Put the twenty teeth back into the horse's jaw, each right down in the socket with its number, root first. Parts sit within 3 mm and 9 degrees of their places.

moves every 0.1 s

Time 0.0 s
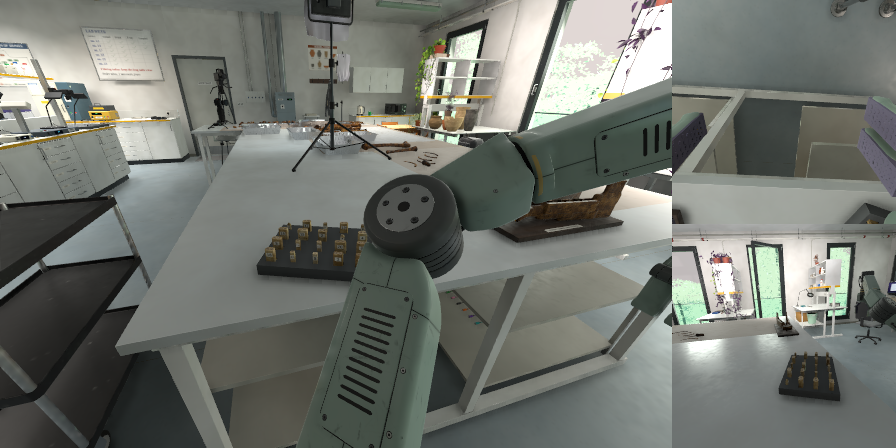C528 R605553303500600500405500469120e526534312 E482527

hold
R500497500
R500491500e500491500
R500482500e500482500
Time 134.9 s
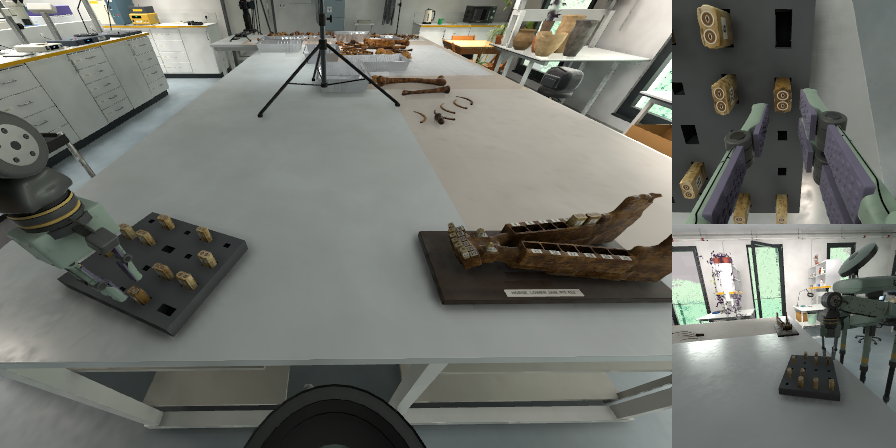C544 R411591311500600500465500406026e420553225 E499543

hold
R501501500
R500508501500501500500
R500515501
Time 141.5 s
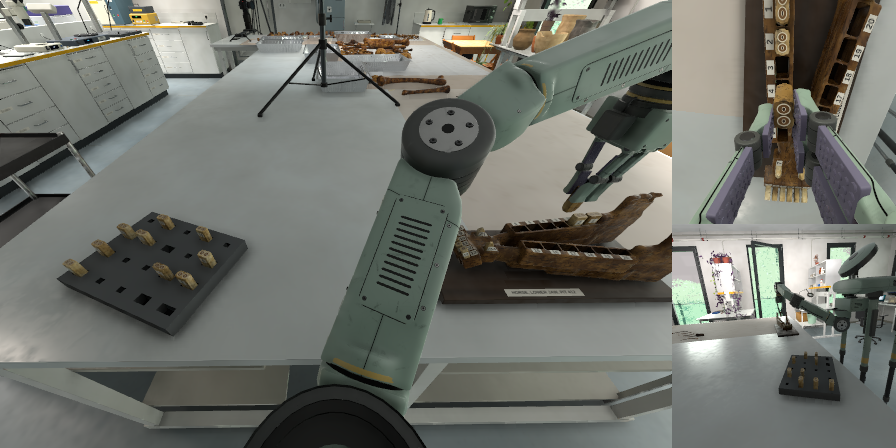C544 R616566344499600499513499401015e537537319 E499543

R510510504
hold
hold
hold
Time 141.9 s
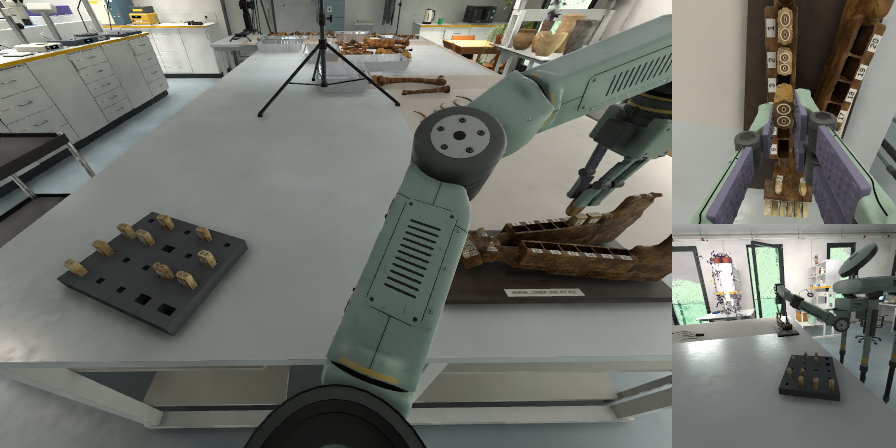C544 R620569345500600499514499401015e539538319 E499543

R499500501
hold
R499500501
R499500501
hold
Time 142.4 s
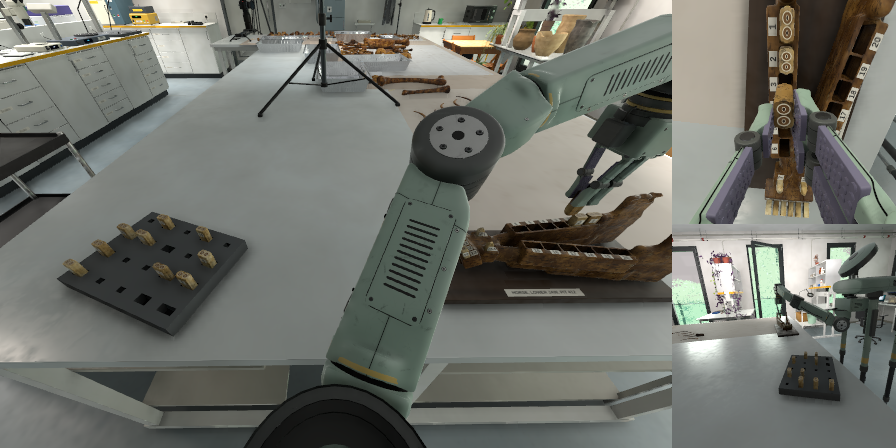C544 R620569345500600499514499401015e538538319 E499543

hold
hold
R500507499501500500500
R501514498
R501516498
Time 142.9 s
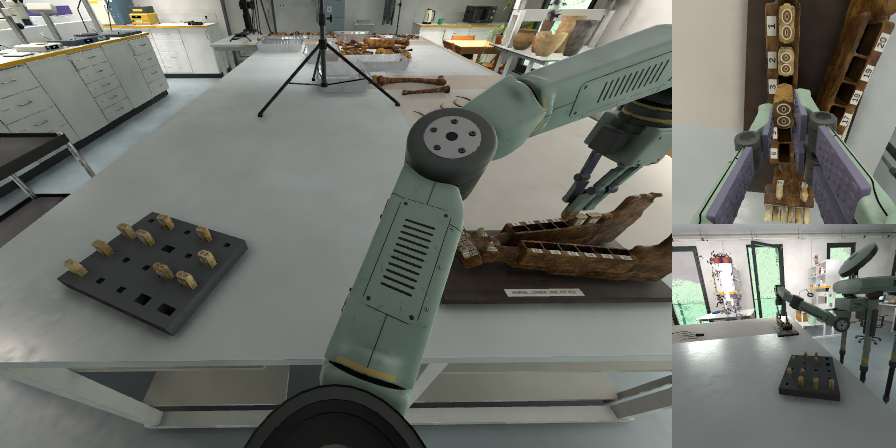C544 R620573345500600500514500401015e537539320 E499543

R501513499500501500500
R500511500
R500510500
R500514500
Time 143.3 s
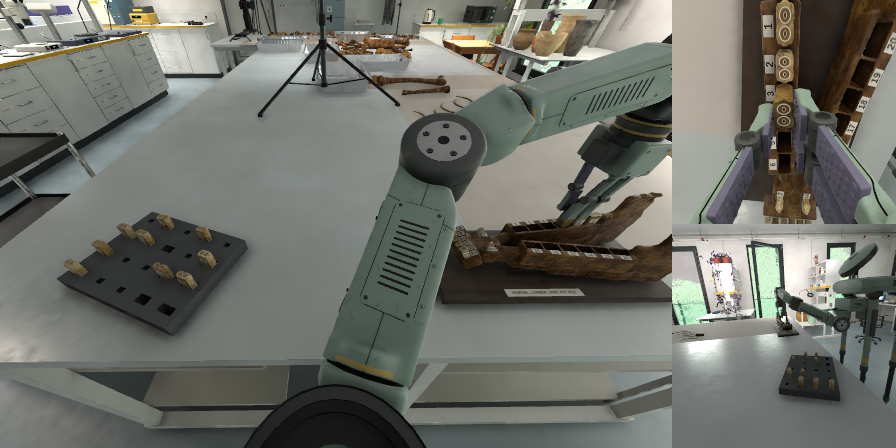C544 R620578345500600501513501401015e536541322 E499543

R500516500
R500515500
R500512500
R500508500
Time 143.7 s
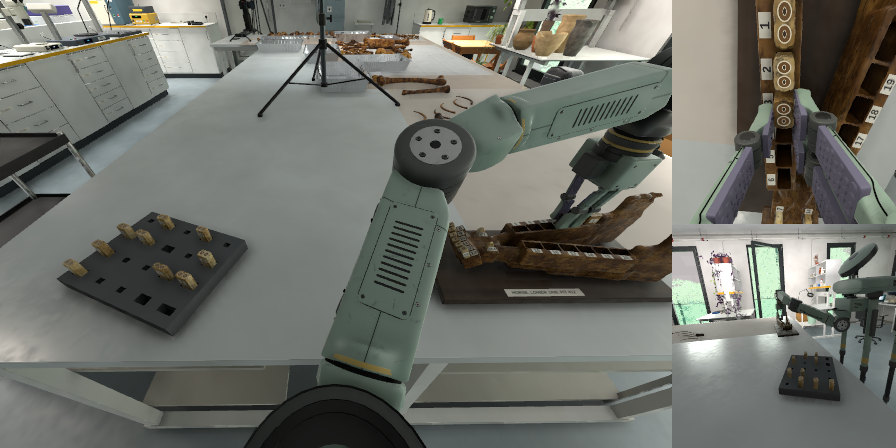C544 R620584345500600501513501401015e534543324 E499543

R500505500
hold
hold
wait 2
R500501500500500500511
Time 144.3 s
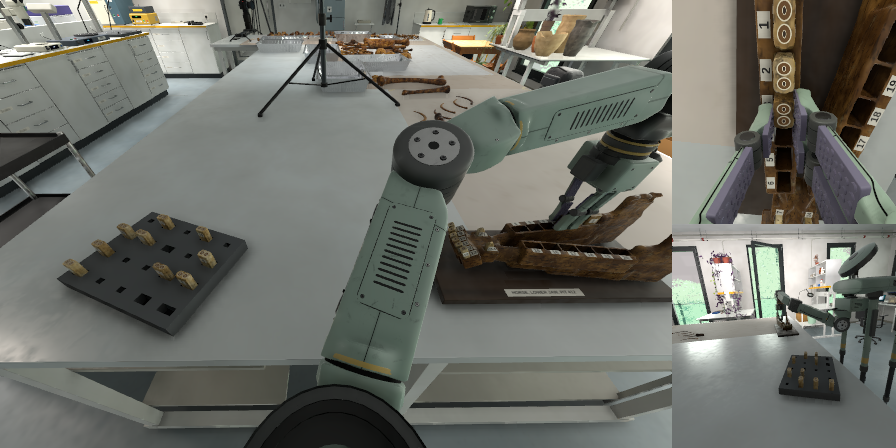C544 R620584345500600500513500401015e534544324 E499543

hold
hold
hold
hold
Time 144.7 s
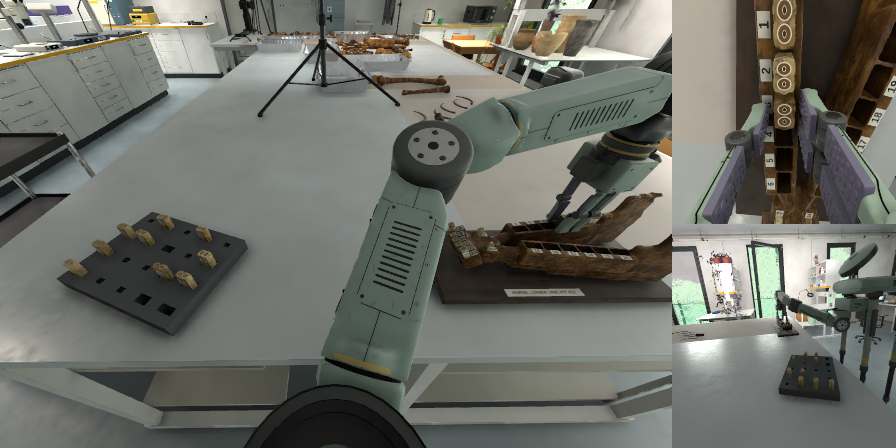C544 R620585345500600501513500401026e534544324 E499543

hold
R500493500
R499483500
R493476499
R483478498
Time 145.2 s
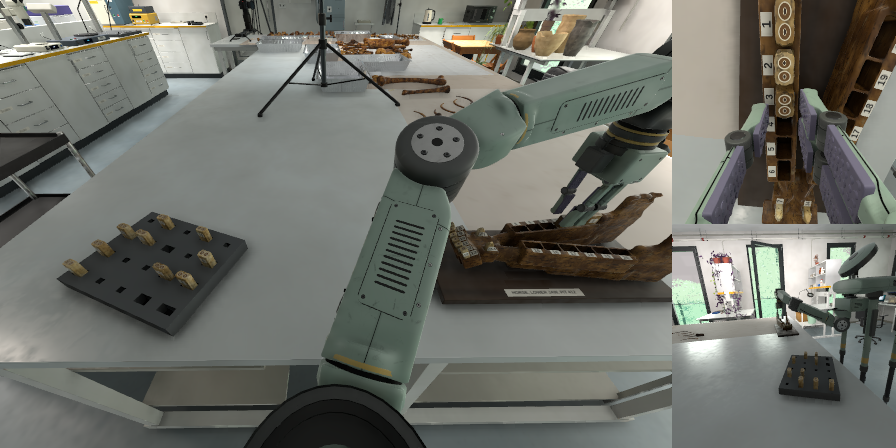C544 R619579344500600500513500401026e534542323 E499543

R470484498500502500500
R456491498500503500500
R447495497499504500500
R443498497499504501500
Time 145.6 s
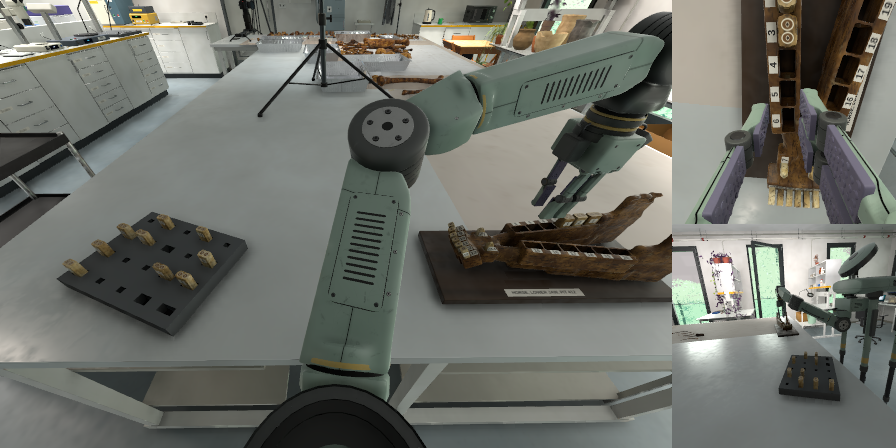C544 R603574343501600501509501400026e517538326 E499543

R442500496499505501500
R442501496499505501500
R442501496499505500500
R443502496499504500500
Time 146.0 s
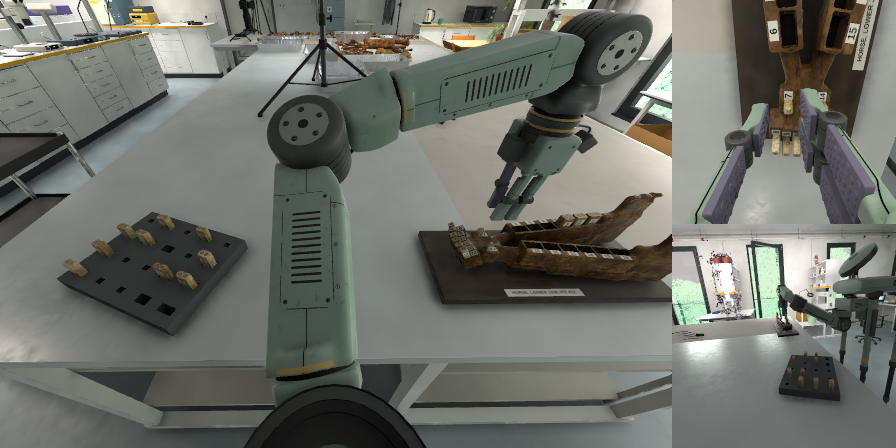C544 R582574342500600501503501400026e493538326 E499543

R442502497499504501500
R442502497499505501500
R441503496499505501500
R442503496500505501500
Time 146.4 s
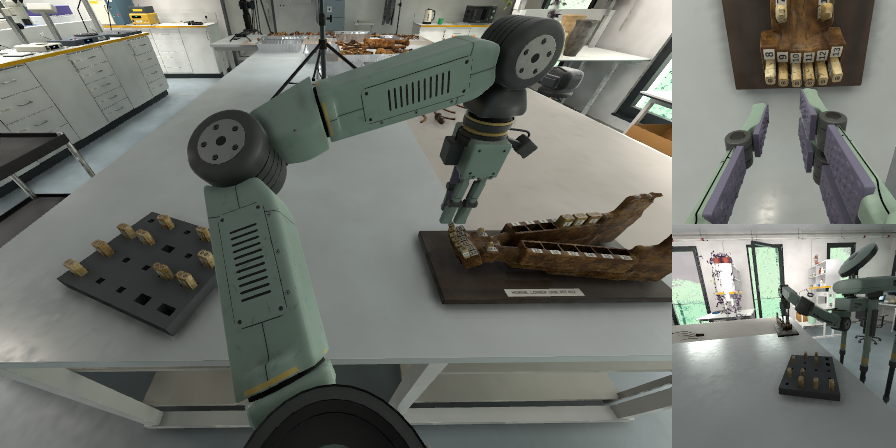C544 R555575340501600500496501400026e471541322 E499543

R442503497500504501500
R442503497499504501500
R442504497499505501500e454506470
R442504497499505500500e455503464
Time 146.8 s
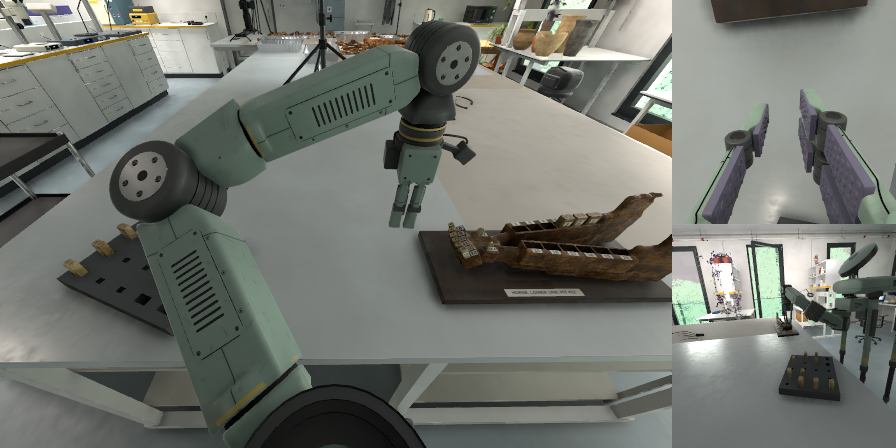C544 R532577339500600501490501401026e451546312 E499543

R442504496499504500500e457498457
R442505496499504501500e460504458
R443505496500505501500e466503457
R443505497500505501500e469502454
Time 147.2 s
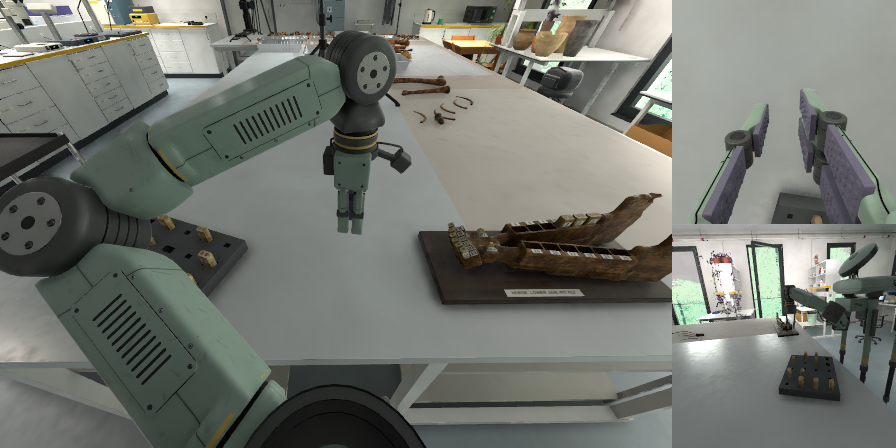C544 R508579337500600500483500401026e434547294 E499543

R442505497500504501500e473496449
R443506496499504501500e477500453
R444506496499505500500e482499454
R442506497500505500500e483506457
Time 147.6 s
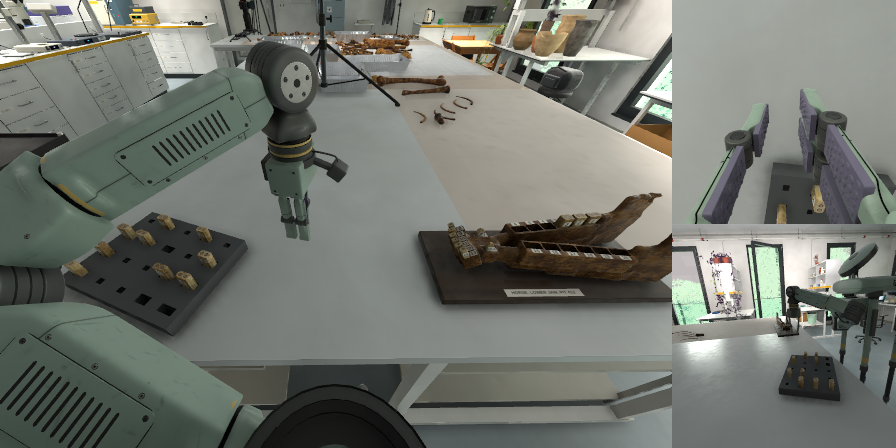C544 R484581336500600500477500403026e424547274 E499543

R442506497500504501500e487503459
R443506496500504501500e491502462
R442506496500505501500e493503465
R443506496500505500500e496500467
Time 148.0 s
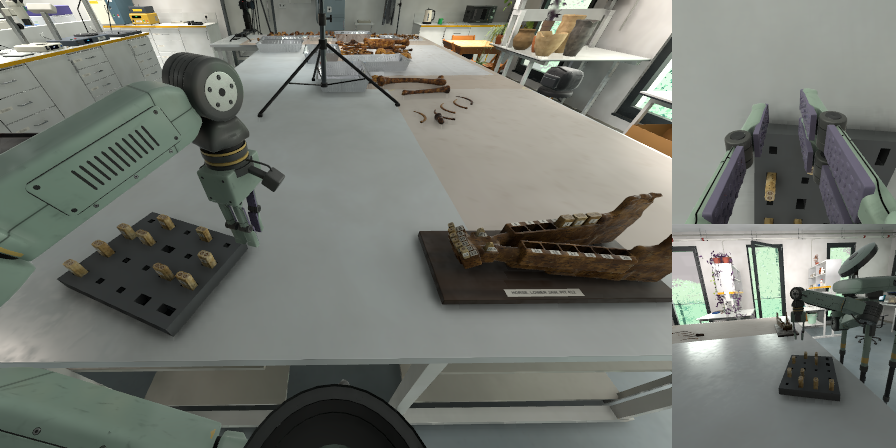C544 R460583334500600500471500404026e419549258 E499543

R445508497500504500500e497501473
R446510497500504501500
R457514497e496510485
R470516498e500500487
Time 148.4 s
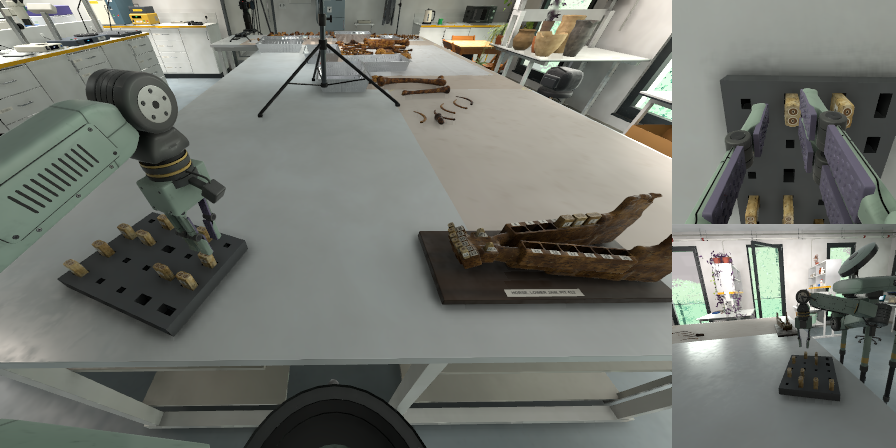C544 R441587333501600500466500406026e418552249 E499543

R483514499500501501500e502494490
R494507500e502495495
hold
hold
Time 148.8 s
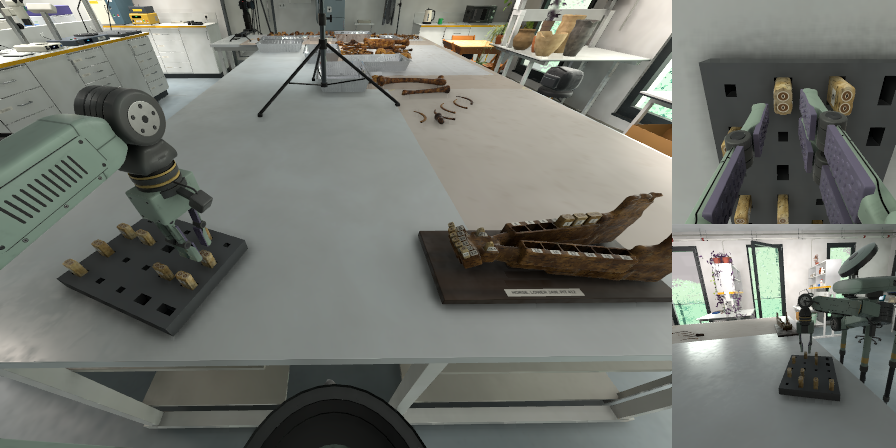C544 R435591332500600500465500406026e418550246 E499543

hold
hold
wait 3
R501507500
R501514500
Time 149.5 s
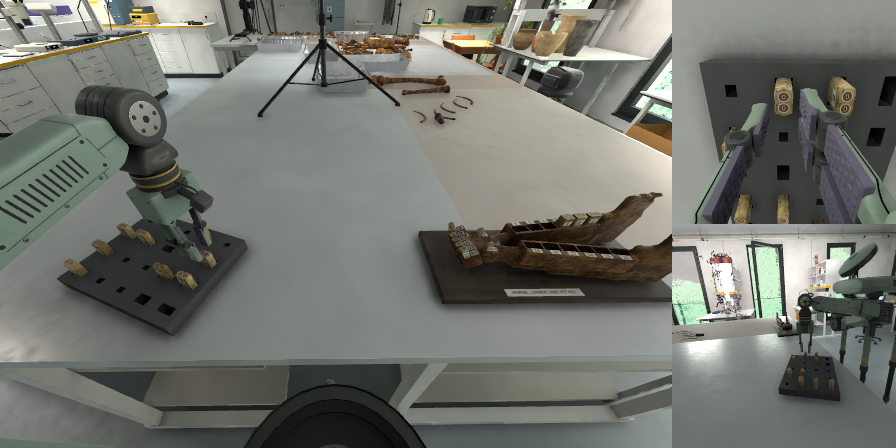C544 R435592333500600500465500406026e418550246 E499543

R500515500
R499512500
R500508500
R500505500
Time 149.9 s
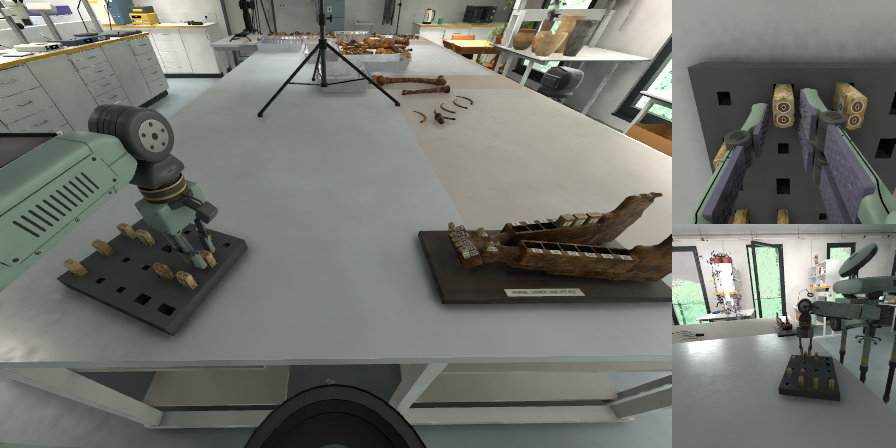C544 R435597332500600500465500406026e417553246 E499543

hold
hold
R500500500500499500486
hold
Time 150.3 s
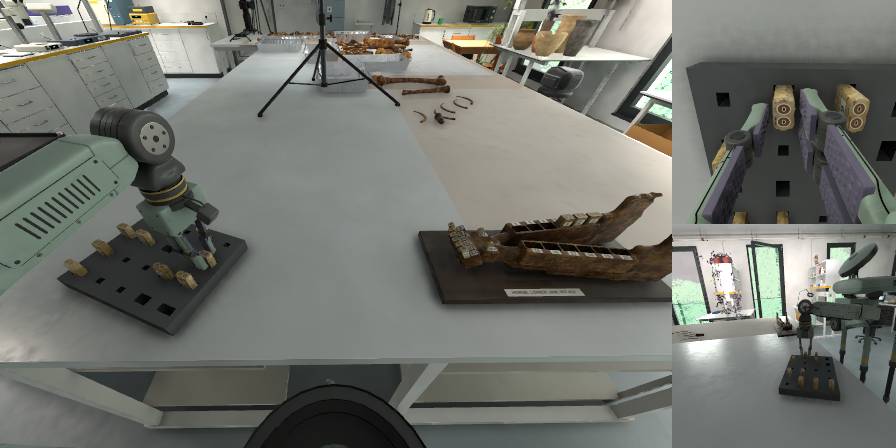C544 R435598332500600500465500406025e417553246 E499543

hold
hold
hold
R500500500500501500493
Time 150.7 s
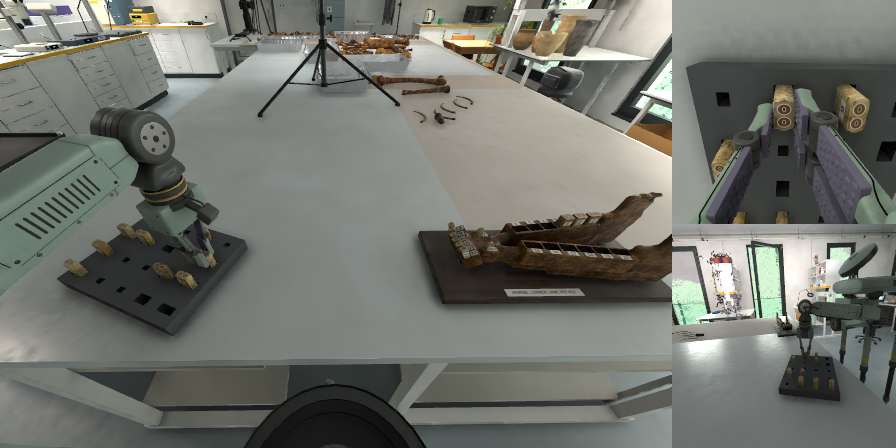C544 R435598332500600500465500406016e417553245 E499543

hold
hold
R500499500500499500504
R500493500
R500486500
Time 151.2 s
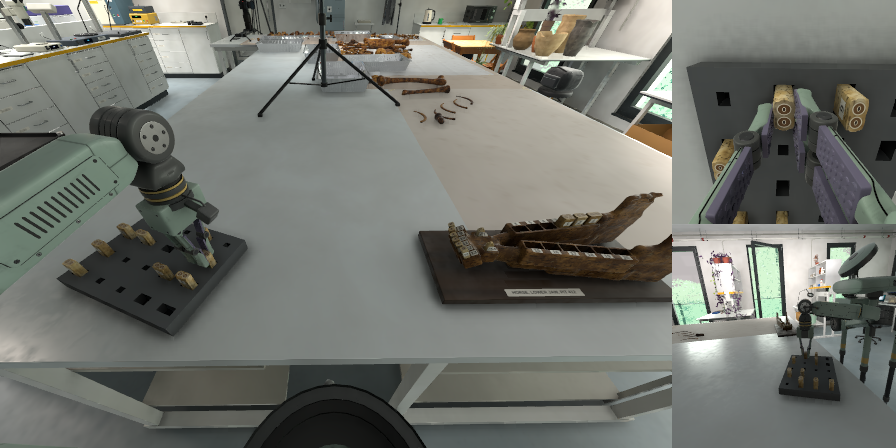C544 R435597332500600500466500406016e417552246 E499543

R501476500
R500470500
R500469500
R500474500
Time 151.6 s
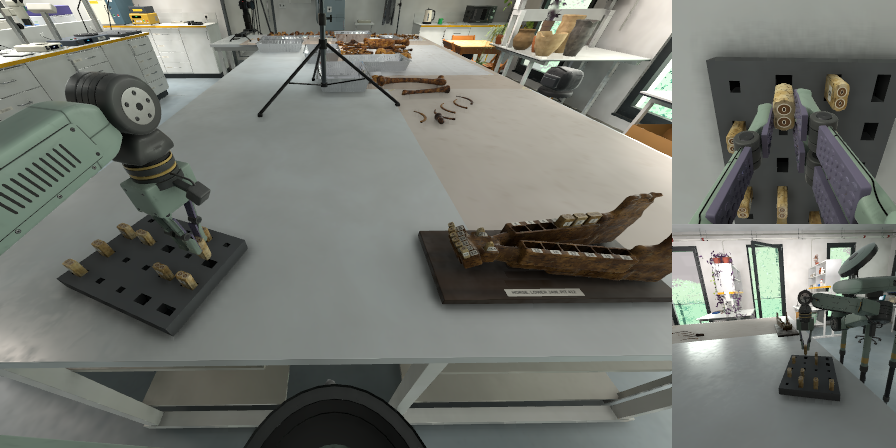C544 R435586332500600500465500406016e419548247 E499543

R500484500
hold
R500500500
hold
R502499500
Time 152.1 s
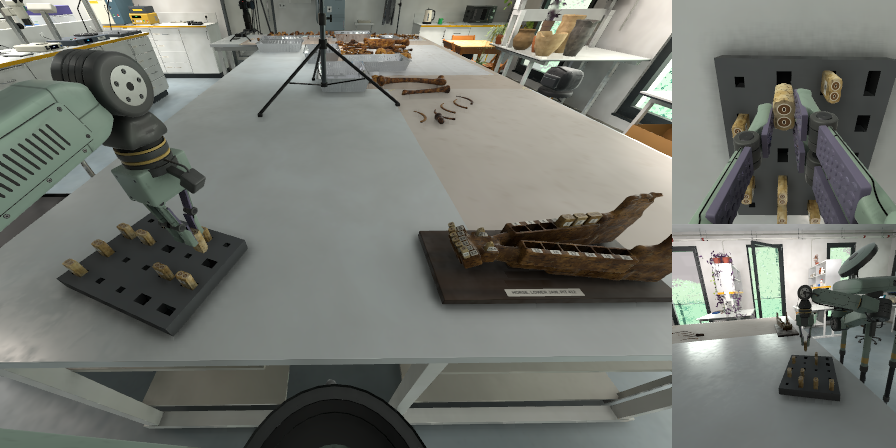C544 R435582332500600500465500406016e420546247 E499543

R513497501
R528493502500499500500
R543490503500497500500
R552488504500496500500e503494520
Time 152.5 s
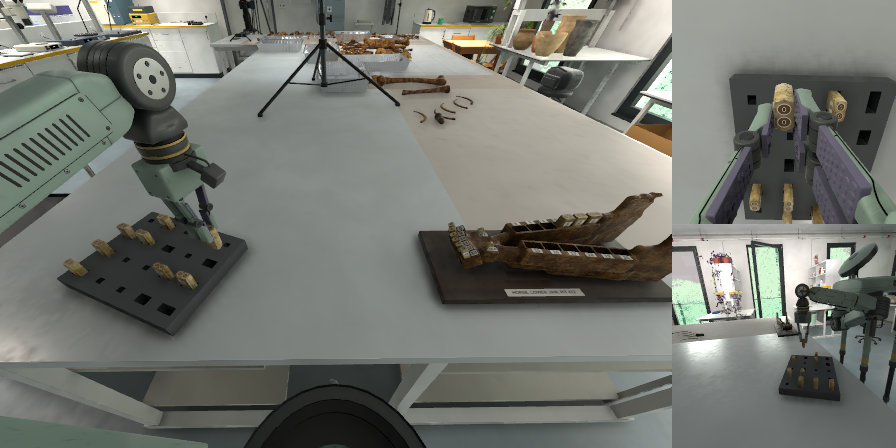C544 R443580333500600500467500406016e421543250 E499543

R556488504500496499500e502500528
R558487504500495499500e504498531
R556488503500495499500e508493531
R557488503500495499500e511491533
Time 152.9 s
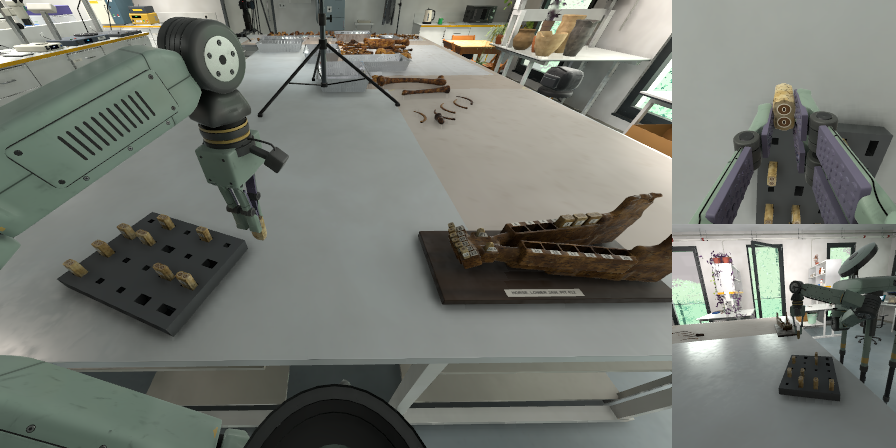C544 R468575335500600500474500404016e423541262 E499543

R559489504500495499500e513493538
R558490504500495500500e517489537
R557490504500496500500e522481532
R558491504500496499500e524485535
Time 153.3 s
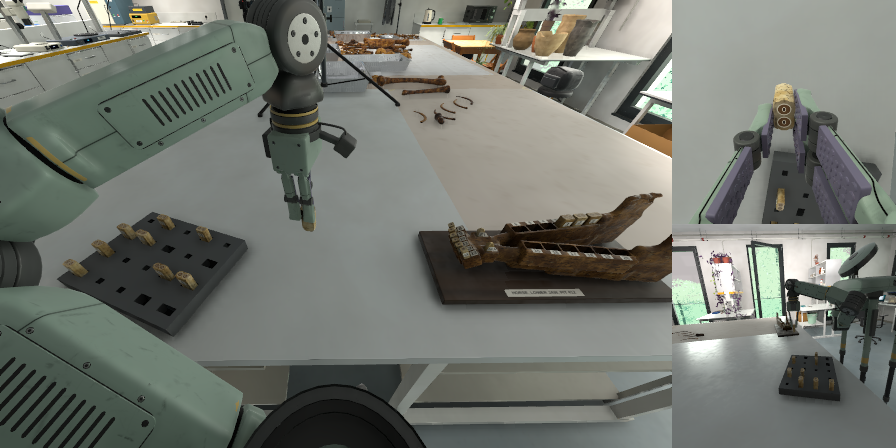C544 R489571336499600500480500402016e430535276 E499543

R558491504500495499500e525493542
R558493504500495499500e527501547
R558493504500495499500e532497543
R558494504500495499500e536499543
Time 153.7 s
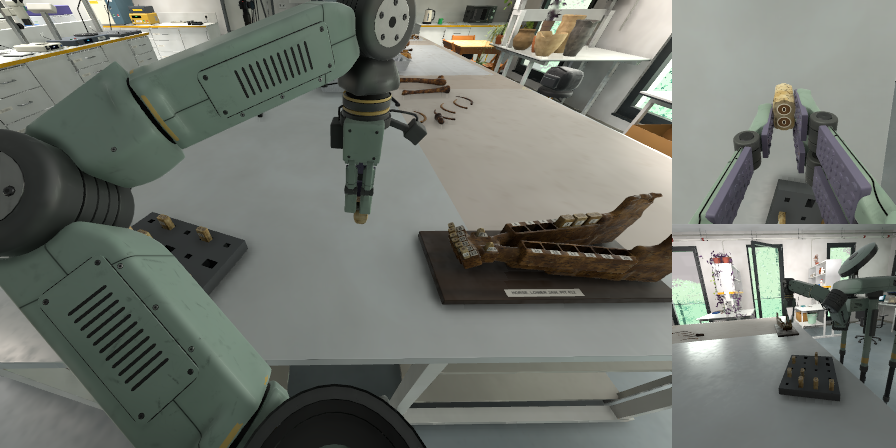C544 R516567338500600499487499401016e442533294 E499543

R558494504501495500500e540497540
R558496504501495500500e543501540
R559496504500495499500e546499535
R559497503500496499500e548504534
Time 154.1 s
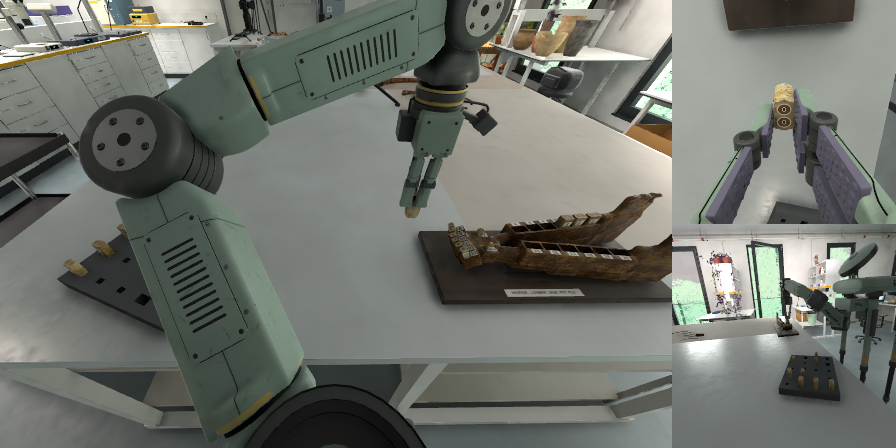C544 R541565339499600499494499400016e460532311 E499543

R559498504501496499500e550501528
R560499504501495499500e552499523
R558499504501495499500e554503521
R559500504500495500500e557505518
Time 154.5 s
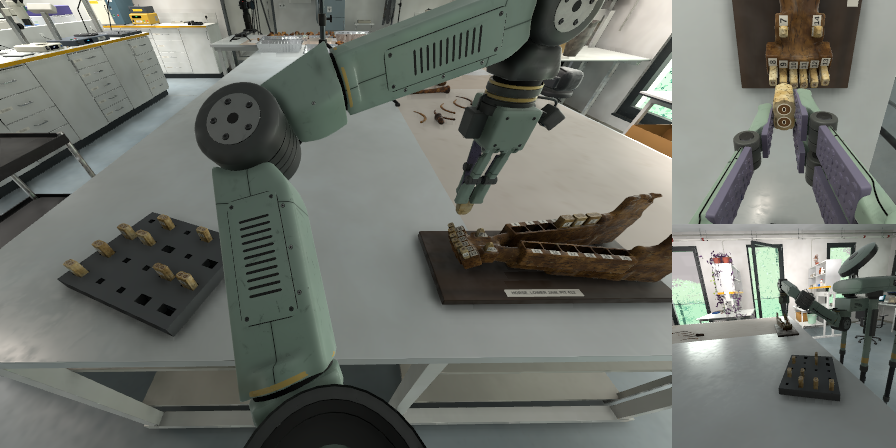C544 R565564341500600500501500400016e482533321 E499543

R558501505500495500500e556502511
R558500504501495499500
R558500504501495499500
R558501504501496499500
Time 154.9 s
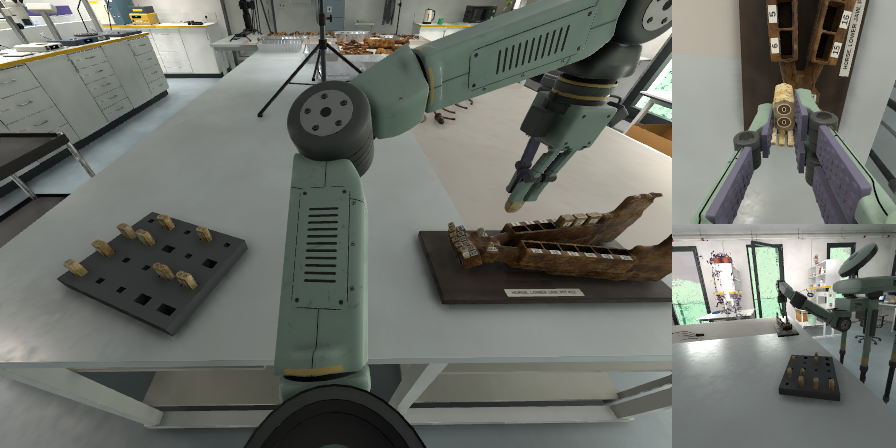C544 R589564342499600499508499400016e506533324 E499543

R557503505501496499500
R551506504501496499500
R538511504
R524514503
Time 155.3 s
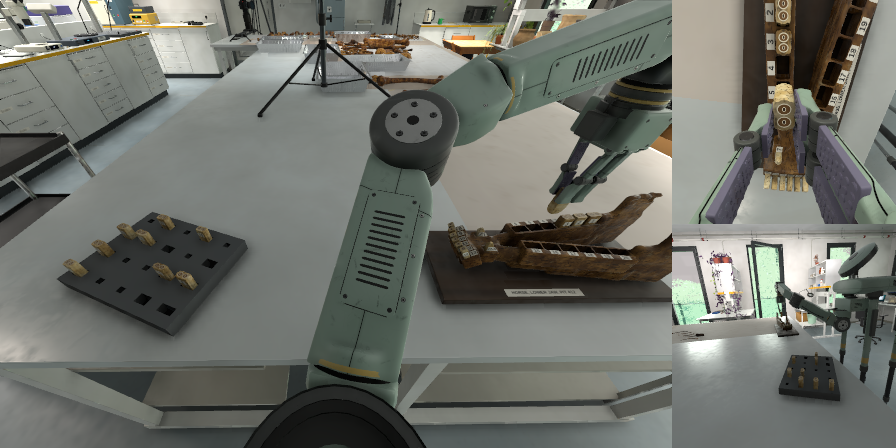C544 R610567343499600499513499401016e528535322 E499543

R511510503
hold
hold
R499500501
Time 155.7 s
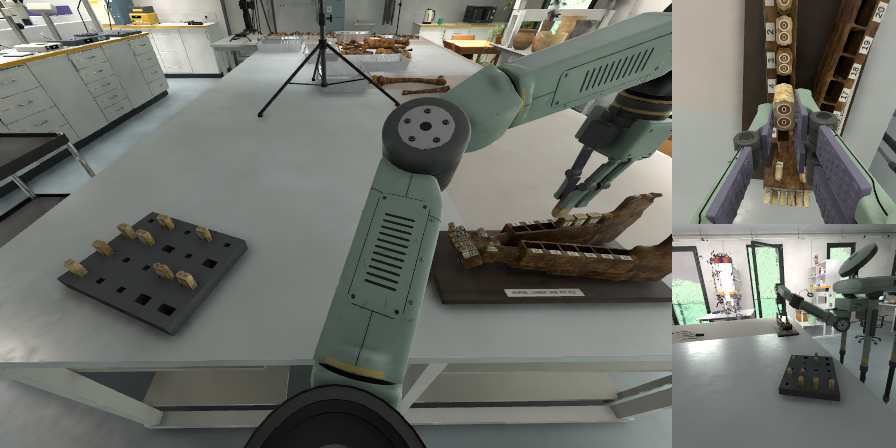C544 R613569344500600500513500401016e530537322 E499543

hold
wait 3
R499500501
hold
hold
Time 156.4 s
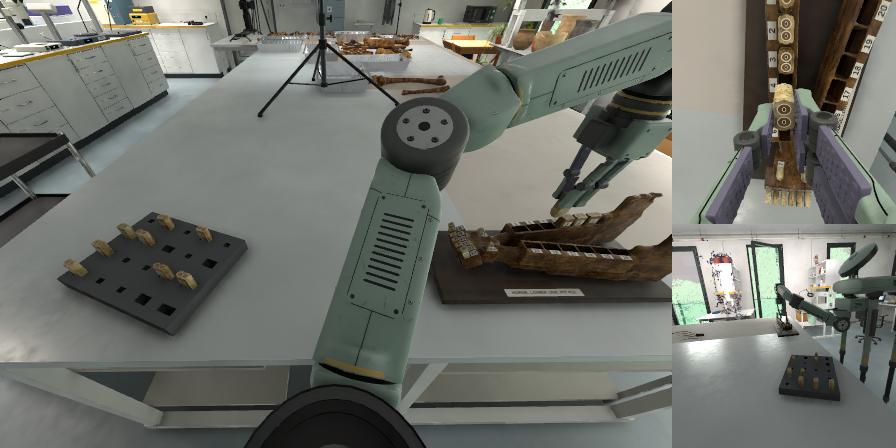C544 R613569344500600500513500401016e530537322 E499543

hold
R500507499
R501514498
R500516499
R500513500
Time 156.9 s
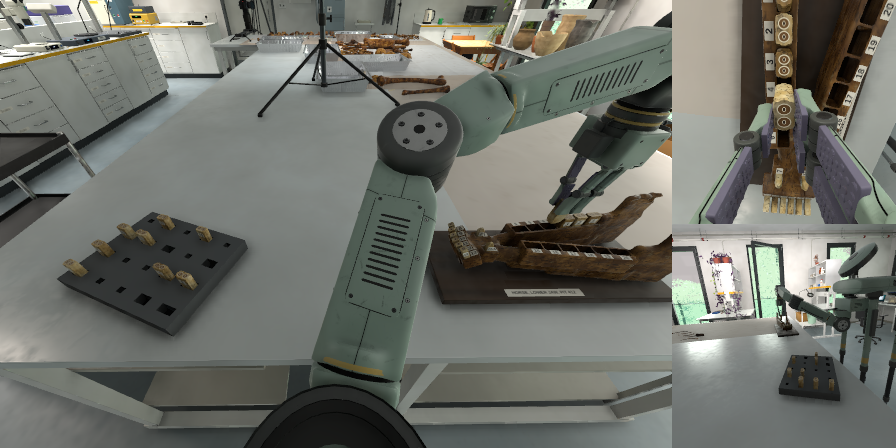C544 R613573343500600500513500401016e528538323 E499543

R500511500
R500511499
R500513500
R500516500
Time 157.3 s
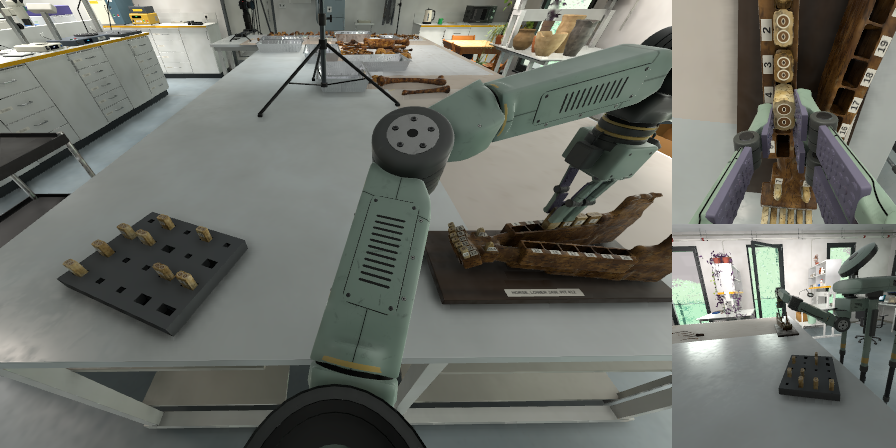C544 R613579343500600500513500401016e527540325 E499543

R500516500
R500513500
R500508500
R500504500
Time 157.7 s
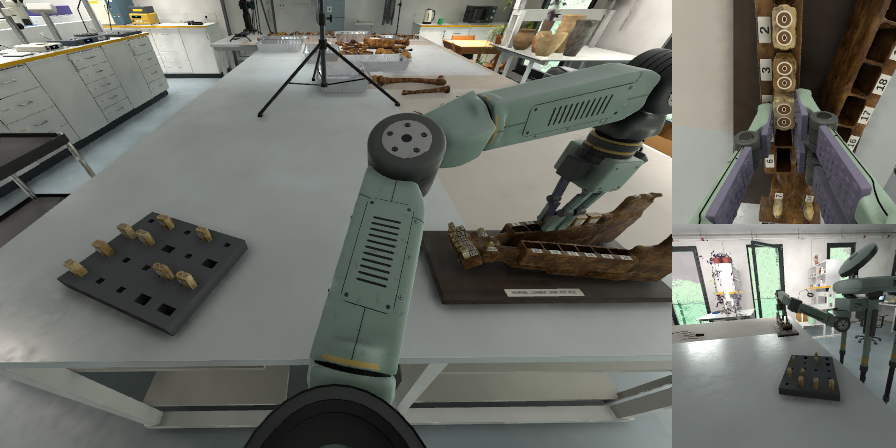C544 R613584343500600500513500401016e526543326 E499543

hold
hold
R500502500500500501510
hold
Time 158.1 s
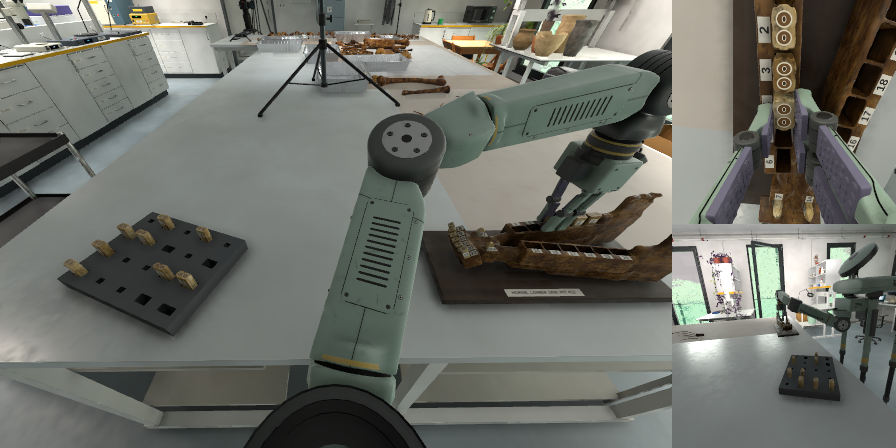C544 R613584344500600500513500401016e526543326 E499543

hold
hold
hold
hold
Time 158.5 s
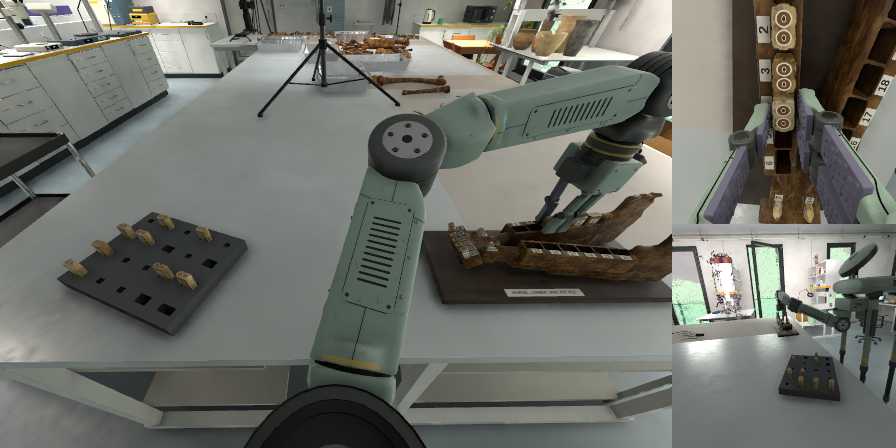C544 R613585343500600500513500401025e526543326 E499543

hold
hold
R500493500
R499483500
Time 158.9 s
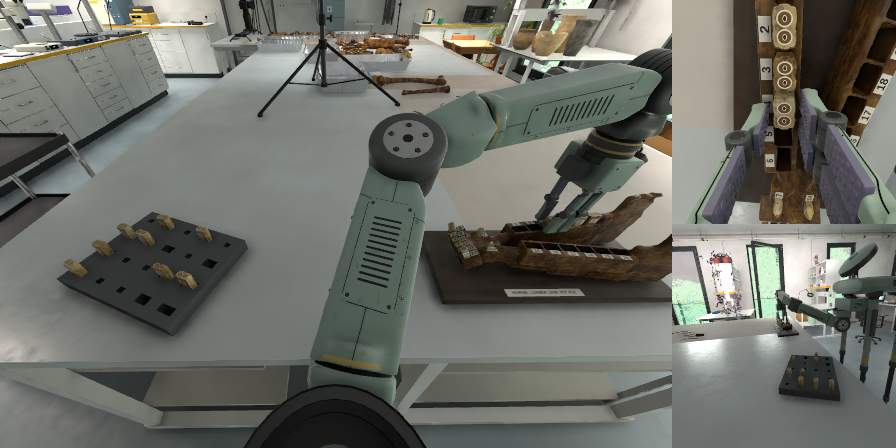C544 R613583344499600500513500401026e526542326 E499543

R493476499
R483479499
R468485500500501500500
R455491500500502500500
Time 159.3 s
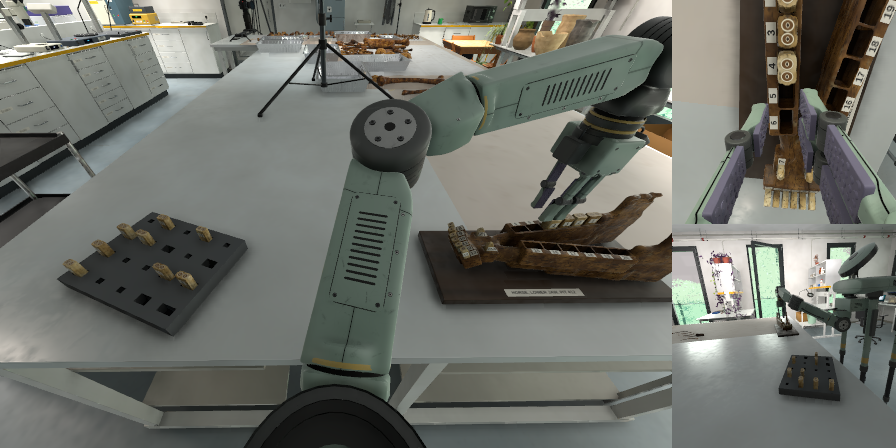C544 R603575343500600500512500401026e521538325 E499543

R446495500500503500500
R442498499500504500500
R442500499499504500500
R442501499499504501500
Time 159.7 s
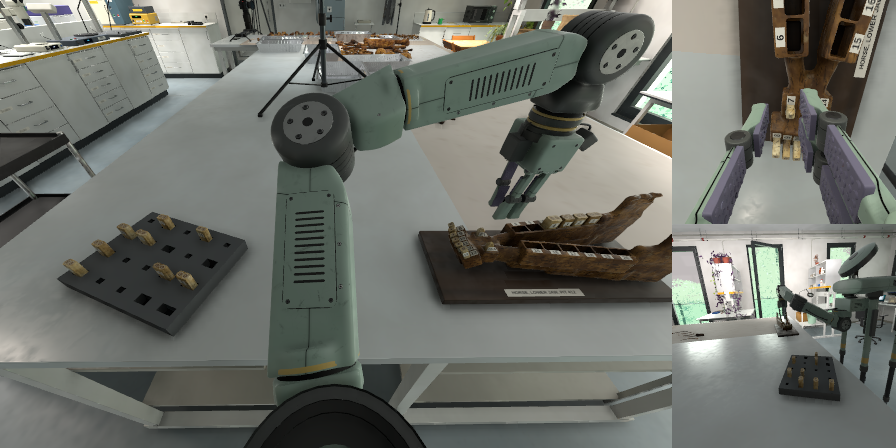C544 R580574343501600501507501400026e497537326 E499543

R440501499499504501500
R440501499499504501500
R440501499499503500500
R440501499499503500500
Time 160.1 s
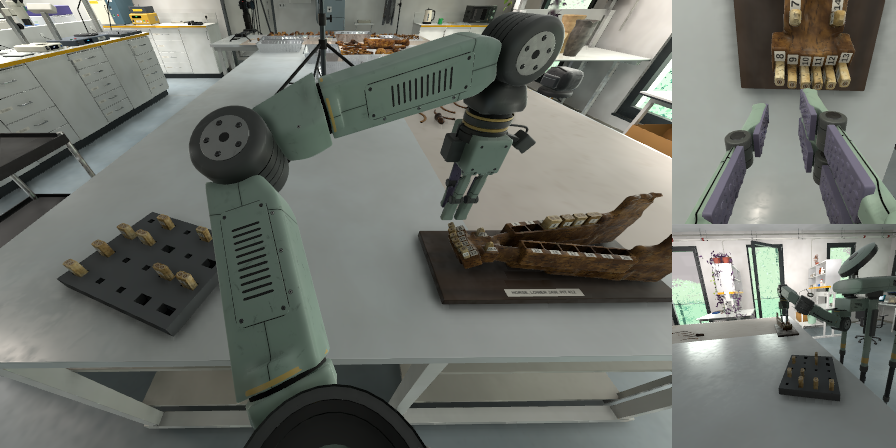C544 R556575343501600501502501400026e474539322 E499543

R441501499499504501500
R441502499499504501500
R441502499500504501500
R440502500500504501500e455509471
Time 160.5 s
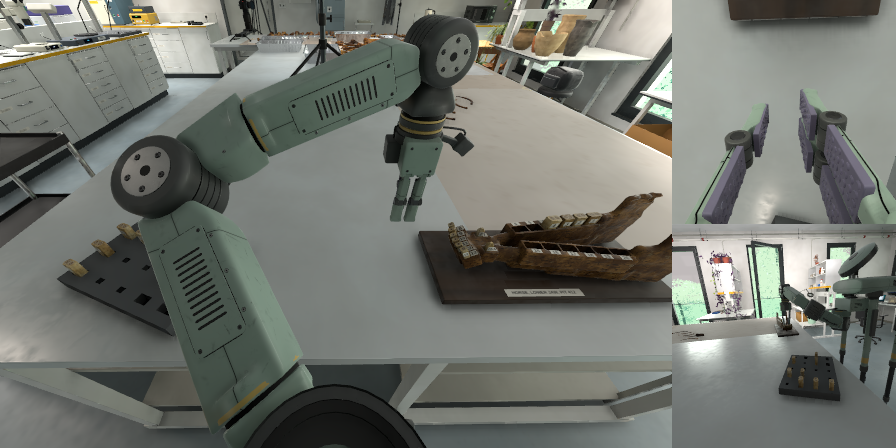C544 R532575342500600501497501400026e454544314 E499543

R440502500500504501500e457503465
R441503499499503501500e460504463
R441503499499503500500e463501458
R442503499499504500500e468501458
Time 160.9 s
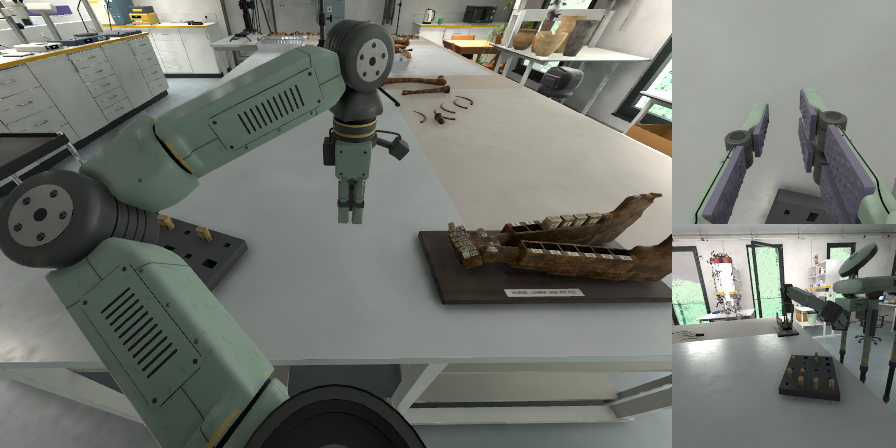C544 R507576342501600500492500400026e437546298 E499543

R441502499500504501500e472497455
R442503499500504501500e476500458
R441503499500503501500e480496456
R441504499500503500500e482502460
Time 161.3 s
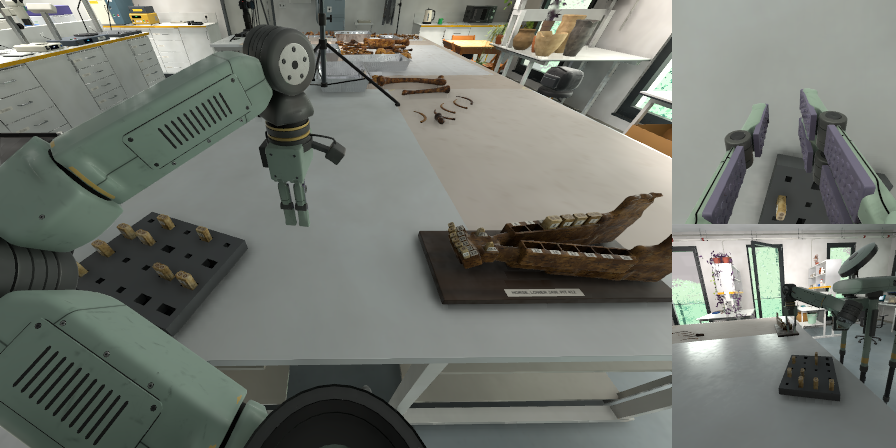C544 R483577341500600500487500401026e427546280 E499543

R443504499500503501500e486500463
R441504499500504501500e489500465
R441503499500504501500e490504469
R441504499500504500500e493502472
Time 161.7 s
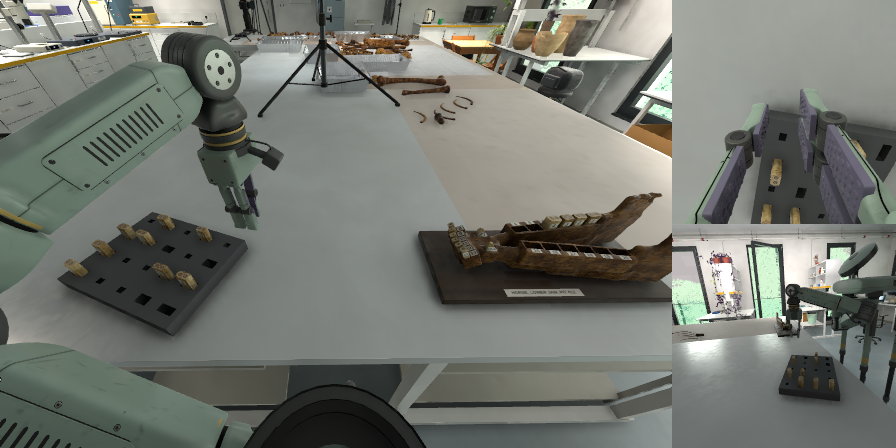C544 R459579341500600500481500402026e421547266 E499543

R443505500500503501500e496498475
R441505499500503501500e496501479
R441505499500504501500e495508485
R443505499500504500500e498502487
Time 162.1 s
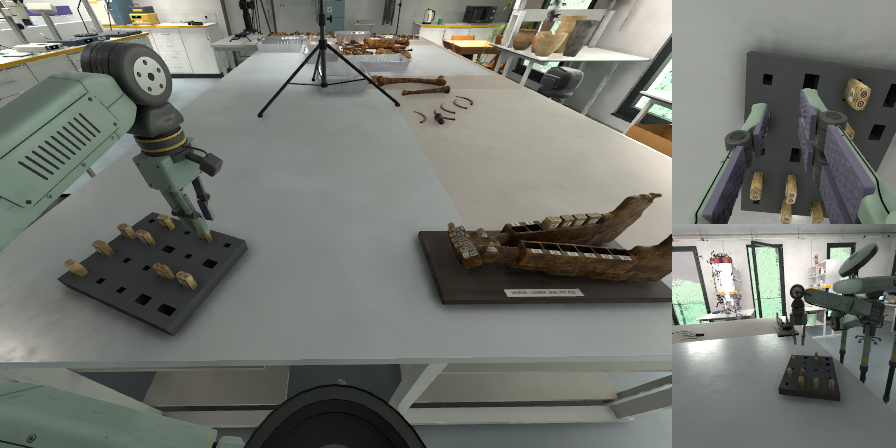C544 R438581340500600500477500403026e419549257 E499543

R443505500500504501500e501495489
R442504500500503501500e500498494
R441504499500503501500e498504499
R441506499500504501500
